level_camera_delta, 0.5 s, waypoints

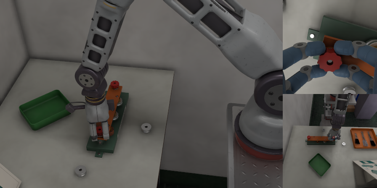R -146 907 824, 0 100 0, -15 0 99, 10, tips 18 -13 131, 18 13 131, -18 11 131, -18 -12 131. Base. Camera 972, -1 67 74, 100 2 0

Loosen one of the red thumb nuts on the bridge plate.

R500500499499366501490t500504496i500488493m500491494r500510493 B500500500
